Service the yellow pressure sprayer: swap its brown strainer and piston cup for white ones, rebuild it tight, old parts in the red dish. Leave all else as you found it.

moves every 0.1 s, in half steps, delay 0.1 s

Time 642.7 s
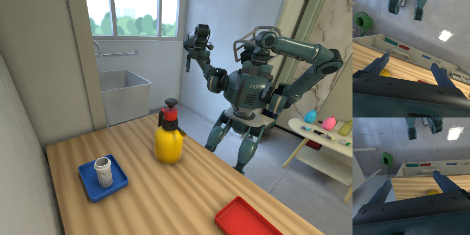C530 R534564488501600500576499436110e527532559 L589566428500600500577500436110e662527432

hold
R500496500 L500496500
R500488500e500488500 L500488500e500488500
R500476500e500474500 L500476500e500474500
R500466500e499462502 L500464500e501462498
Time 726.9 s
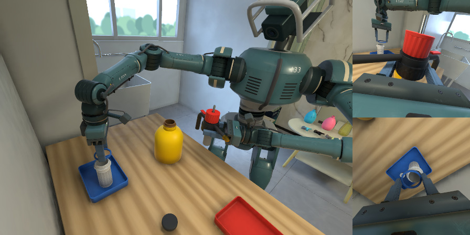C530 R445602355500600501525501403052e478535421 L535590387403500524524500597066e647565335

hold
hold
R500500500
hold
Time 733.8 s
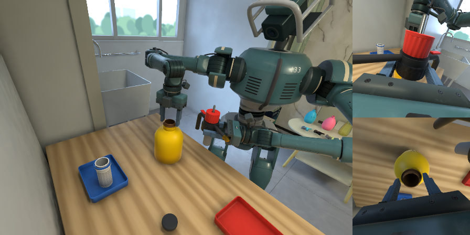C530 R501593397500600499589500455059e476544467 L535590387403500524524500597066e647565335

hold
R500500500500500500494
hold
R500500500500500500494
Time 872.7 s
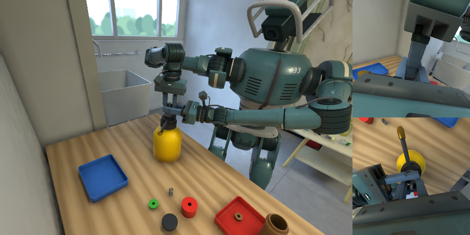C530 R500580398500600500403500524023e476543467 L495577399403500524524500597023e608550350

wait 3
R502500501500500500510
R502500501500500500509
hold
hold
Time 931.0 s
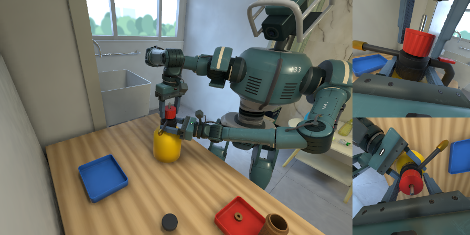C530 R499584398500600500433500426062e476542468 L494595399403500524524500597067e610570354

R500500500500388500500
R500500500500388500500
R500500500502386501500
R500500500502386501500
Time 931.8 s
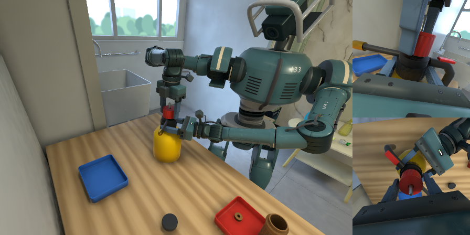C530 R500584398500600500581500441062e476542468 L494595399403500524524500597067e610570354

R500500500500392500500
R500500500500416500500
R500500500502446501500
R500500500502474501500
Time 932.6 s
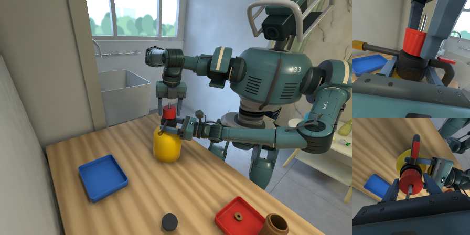C530 R500584398499600500599500513062e476542468 L494595399403500524524500597067e610570354

R500500500500500500460
R500500500500500500460
R500500500500500500490
R500500500500500500490
R500500500500500500490
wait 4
R502502501500518500500
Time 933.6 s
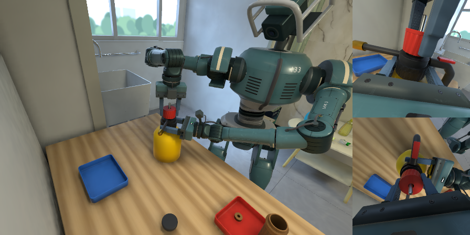C530 R499584398499600500599500513051e476542468 L494595399403500524524500597067e610570354

R502506501500538500500
R500506500500570500500
R500506500498596499500
R500506500498610499500
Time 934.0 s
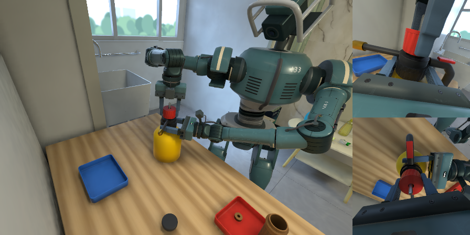C530 R499584398499600500599501485051e476542468 L494595399403500524524500597067e610570354

R502506501498614499500
R502506501498616499500
R500506500498614499500
R500506500498614499500
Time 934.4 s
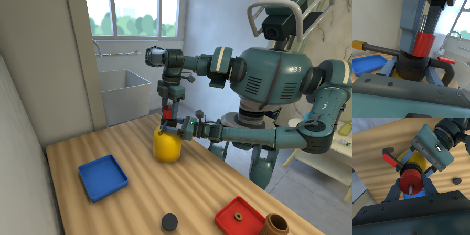C530 R499584398499600501556501417051e476542468 L494595399403500524524500597067e610570354

R501506498498614499500
R503506499497614501500
R501506498497616501500
R501506498497614501500
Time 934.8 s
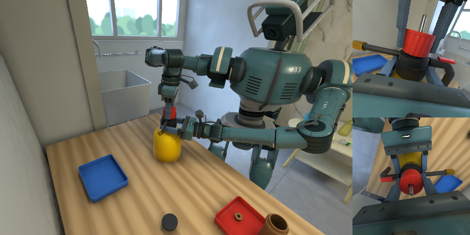C530 R499584398500600501476501403051e476542468 L494595399403500524524500597067e610570354

R501506498497614501500
R501506498497614501500
R501506498497614501500
R501506498499614502500
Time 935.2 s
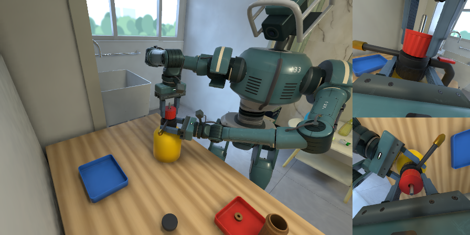C530 R499584398500600501412501452051e476542468 L494595399403500524524500597067e610570354

R500506500499616502500
R500506500499616502500
R498506499499614502500
R498506499499614502500
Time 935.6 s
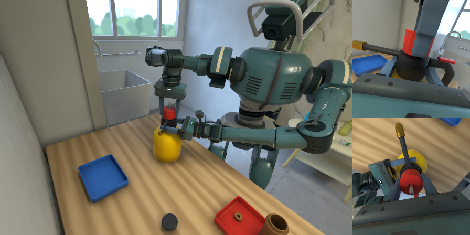C530 R500584398500600500406500534051e476542468 L494595399403500524524500597067e610570354

R500506500499614502500
R500506500499614502500
R500506500500614500500
R500506500500614500500
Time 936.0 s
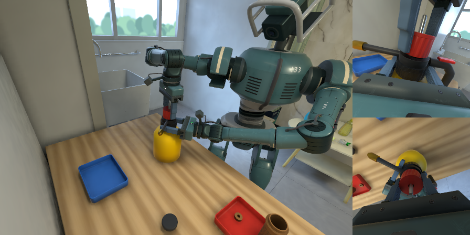C530 R500584398500600500462500592051e476542468 L494595399403500524524500597067e610570354

R500506500500614500500
R500506500500614500500
R500506500500610500500
R500504500500586500500
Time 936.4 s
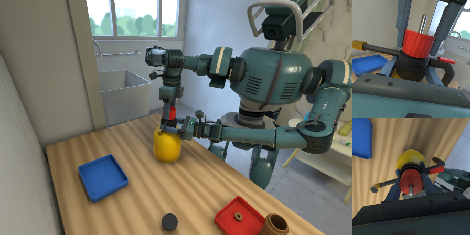C530 R500584398500600500543500590051e476542468 L494595399403500524524500597067e610570354

R500500500500554500511
R500500500500528500500
hold
hold
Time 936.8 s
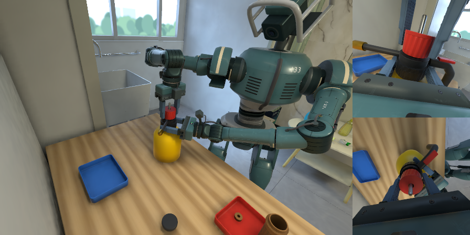C530 R500584398500600500578500563062e476542468 L494595399403500524524500597067e610570354

R500500500500496500500
R500500500500482500500
R500500500500464500500
R500500500500434500500
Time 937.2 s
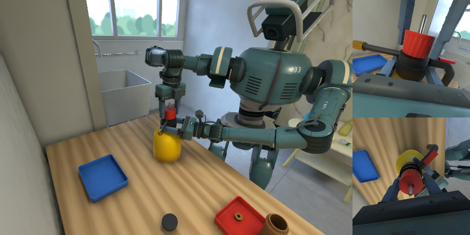C530 R500584398500600500575500566062e476542468 L494595399403500524524500597067e610570354

R500500500500408500500
R500500500500396500500
R500500500500392500500
R500500500500392500500
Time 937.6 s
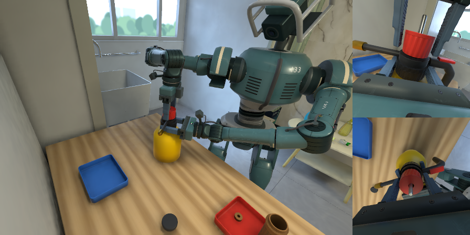C530 R500584398500600500524500597062e476542468 L494595399403500524524500597067e610570354

R500500500499392502500
R500500500499392502500
R500500500502392501500
R500500500502392501500
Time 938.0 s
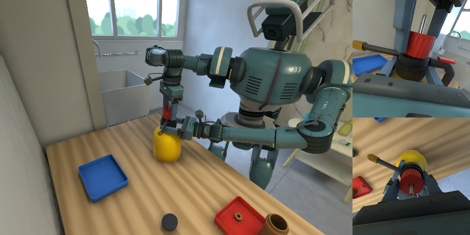C530 R500584398499600500447500585062e476542468 L494595399403500524524500597067e610570354

R500500500500392500500
R499500502500392500500
R499500502500396500500
R500500500500420500500
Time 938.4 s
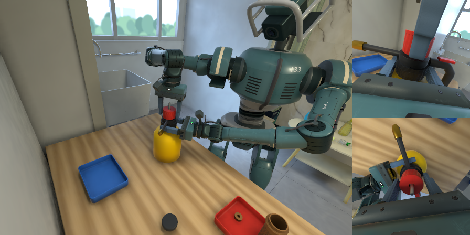C530 R499584398500600500402500521062e476542468 L494595399403500524524500597067e610570354

R501500498500446500500
R501500498500474500500
R500500500500492500500
hold
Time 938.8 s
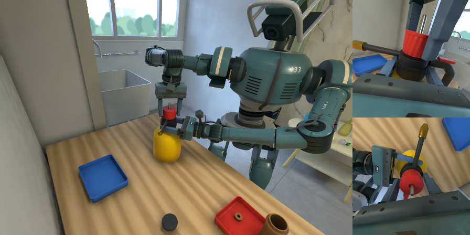C530 R500584398500600500402500478062e476542468 L494595399403500524524500597067e610570354

R500500500500500500460
R500500500500500500460
R500500500500500500460
R500500500500500500460
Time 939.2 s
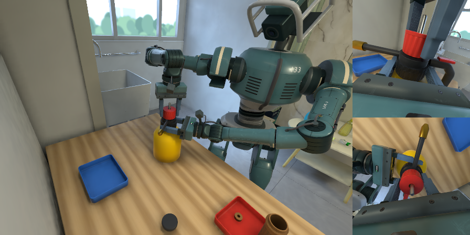C530 R499584398500600500403500477052e476542468 L494595399403500524524500597067e610570354

R500500500500500500490
R500500500500500500490
R500500500500500500490
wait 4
R500504500500518500500
R500506500500538500500
R500506500500562500500
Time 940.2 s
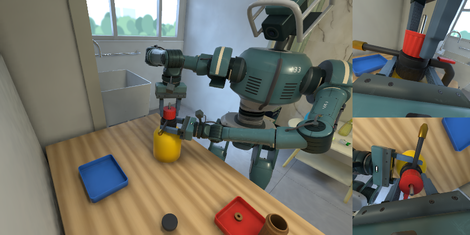C530 R499584398500600500402500482051e476542468 L494595399403500524524500597067e610570354

R500506500500580500500
R500506500500590500500
R500506500500592500500
R500506500500594500500
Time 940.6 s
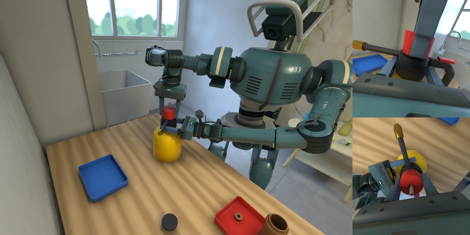C530 R499584398499600500406499535051e476542468 L494595399403500524524500597067e610570354

R500506500498594499500
R500506500498594499500
R500506500498586499500
R501506498498554499500
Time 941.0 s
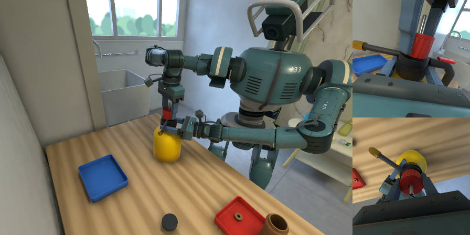C530 R499584398499600501449499586051e476542468 L494595399403500524524500597067e610570354

R501506498500522500500 L500500500
hold
R500506500
R500506500498506499500
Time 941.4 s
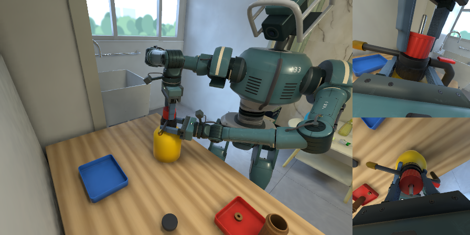C530 R499585398499600501471499596051e476542468 L494595399403500524524500597067e610570354

R500506500498532499500
R500506500498560499500
R501506498498572499500
R501506498497574501500
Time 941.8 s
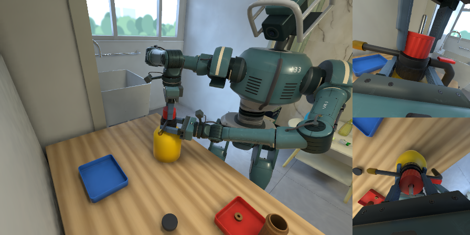C530 R499585398500600501493499600051e476542468 L494595399403500524524500597067e610570354

R501506498497562501500
R500506500497546501500
R501506498498528499500
R499506497
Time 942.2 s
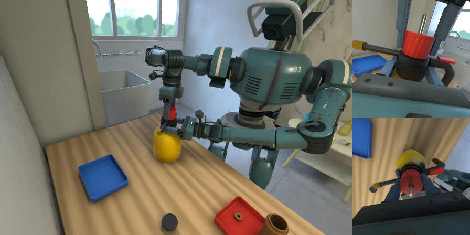C530 R500585399499600501534500594051e476542468 L494595399403500526526500597067e611570354

hold
hold
R499506497500520500500
R499506497500532500500
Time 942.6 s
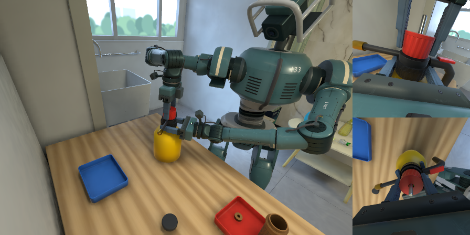C530 R500585398500600501537500593051e476542468 L494595399404500526526500596067e611570354

R499504497498526499500
hold
R499504497
R499504497499508502500
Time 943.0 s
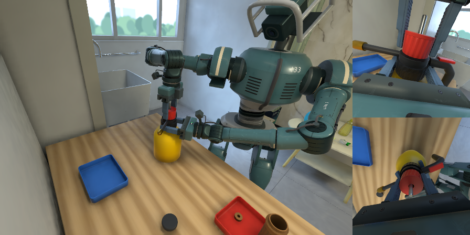C530 R500585398500600501547499588051e476542468 L494595399404500526526500596067e611570353

hold
hold
R498502499498504499500
R498500499500500500515 L497500498500494500517
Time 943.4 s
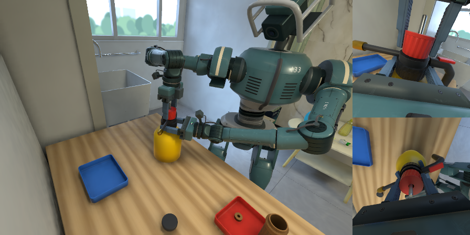C530 R500585398500600501548500588051e476542468 L494595399404500526526500596067e611570353

R499498497
hold
hold
hold
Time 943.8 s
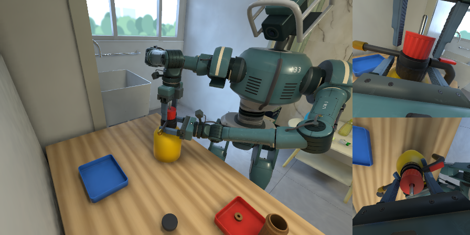C530 R499584398500600501547499588066e476542468 L494595399403500524524500597084e610570354

hold
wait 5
R500456500 L545500489
R500416500 L584498479
R503426499 L575494478
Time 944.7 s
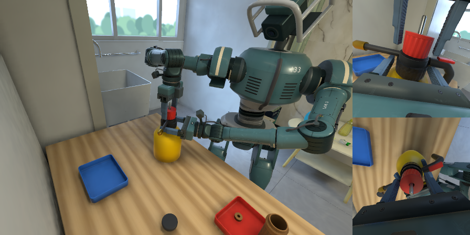C530 R499581398500600501548499588066e476543467 L497595398403501524524500597084e613569352

R500460500500500500500 L541494489
R497476501e495502488 L524496495
R500478500e495498488 L521496496
R503478499e499494490 L522496494e508498493
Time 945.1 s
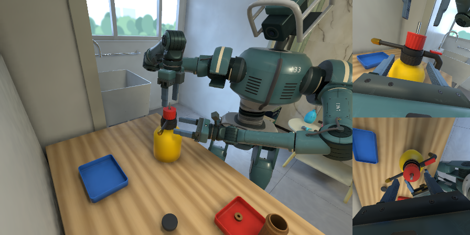C530 R499570398500600500548500588066e474546461 L509594395403501524524500597084e621567345

R501478498e500488493 L522498494e514492487
R498478499e499480497 L522496494e516492488
R498478499e500478500 L522494494e518494489
R500476500e500478500 L522496494e518494489
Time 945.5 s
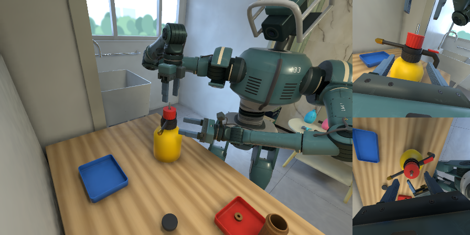C530 R499565398500600501548500588066e474543460 L513594394403500524524500597084e625566342

R501476498e503478499 L522494494
R500476496e503476495 L521486496
R501474494e503474495 L519478495
R501474494499500502500e503474495 L519476495
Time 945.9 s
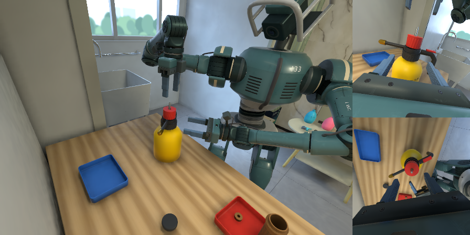C530 R500560398500600500548500588066e474538459 L518592393403500524524500597084e628563340

R500472493e503472495 L519476495
R500472493e503472495 L520476498
R501474494e503474495 L519476495
R502492480e503476488 L525462493
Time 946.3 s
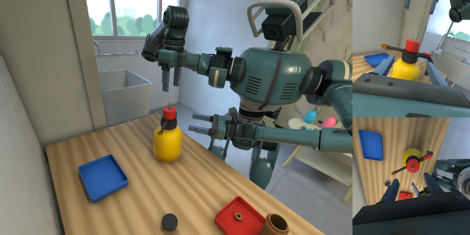C530 R500554396500600500548500588066e475532458 L522587392403500524524500597084e632559337

R503530451 L535432492
R504562429 L535428492
R505574420 L519458495
R505576420
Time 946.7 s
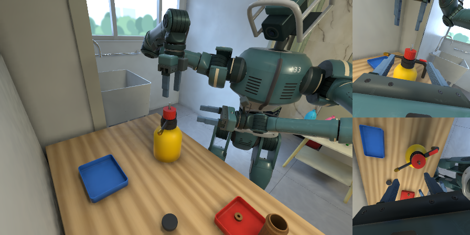C530 R500559387500600500548500588066e475528453 L529575390403500524524500597084e637548334

R505576420
R506576421
R506576421e509494429
R505574420e512496426
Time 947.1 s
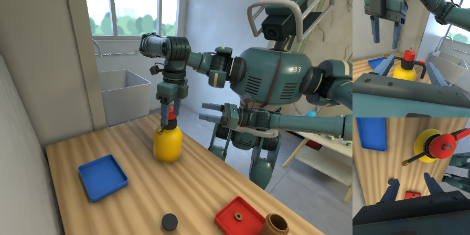C530 R501575370499600501548500588066e475526439 L529573390403500524524500597084e638547334

R505574420e515502426
R506576421
R506576421
R506576421
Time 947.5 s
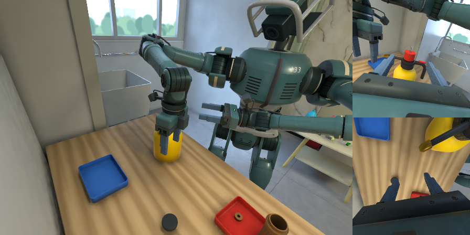C530 R502591353499600501548500588066e478526423 L529573390403500524524500597084e638547334

R507576419498498499500
R507576419
R506576421
R508576422
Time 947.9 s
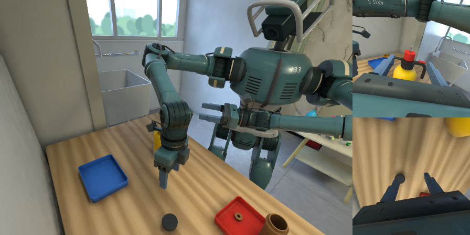C530 R503607336499600501547500588066e485533406 L529573390403500524524500597084e638547334

R508576422
R507562435
R504532465
hold
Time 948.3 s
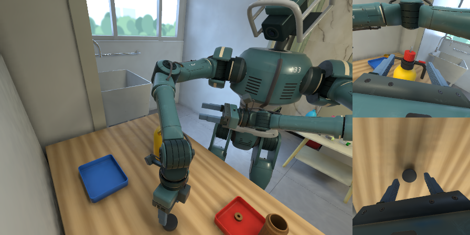C530 R504622321499600501547500588066e496544391 L529573390403500524524500597084e638547334

R500500500
hold
hold
hold
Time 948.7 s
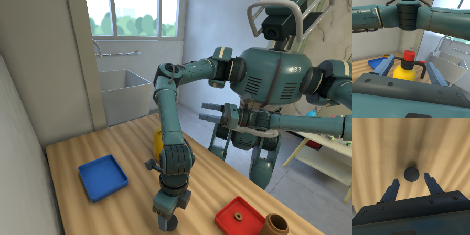C530 R504623319499600500547500588066e497545390 L529573390403500524524500597084e638547334

hold
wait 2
R499526502
R499550502
R499550502
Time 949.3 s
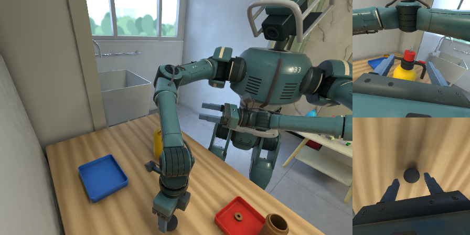C530 R504626320499600500547500588066e497546390 L529573390403500524524500597084e638547334

R500530500500500500500
R502514501
hold
R500500500
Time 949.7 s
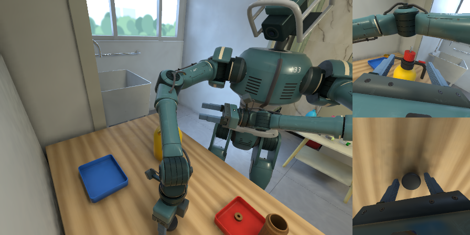C530 R504632320499600500548500588066e498550389 L529573390403500524524500597084e638547334

R500500500500500500460
R500500500500500500460
R500500500500500500460
R500500500500500500460
R500500500500500500460
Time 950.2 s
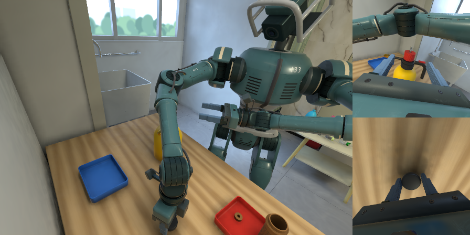C530 R504632320499600500548500588047e498550389 L529573390403500524524500597084e638547334

R500500500500500500490
R500500500500500500490
R500500500500500500490
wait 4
R500462500500484500500
R499424502500470500500
R498408508500464500500
